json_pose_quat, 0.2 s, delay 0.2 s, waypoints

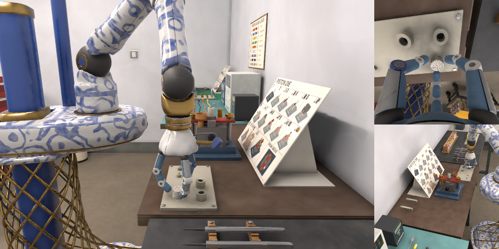R 269 -380 34, 0 0 -100, -77 -64 0, 38, tips 0 -27 147, 23 14 147, -23 13 147. Base. Camera 156 -967 337, 22 95 -24, 97 -23 -1
{"arm": {"position": [0.269, -0.380, 0.034], "rotation": [0.000, 0.906, -0.424, -0.002], "gripper": 0.038, "thumb": [0.000, -0.027, 0.147], "index": [0.023, 0.014, 0.147], "middle": [-0.023, 0.013, 0.147]}, "base": [0.000, 0.000, 0.000]}

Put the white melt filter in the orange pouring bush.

{"arm": {"rotation": [-0.002, 0.907, -0.422, 0.002], "gripper": 0.027, "thumb": [0.000, -0.022, 0.147], "index": [0.019, 0.011, 0.147], "middle": [-0.018, 0.010, 0.147]}}
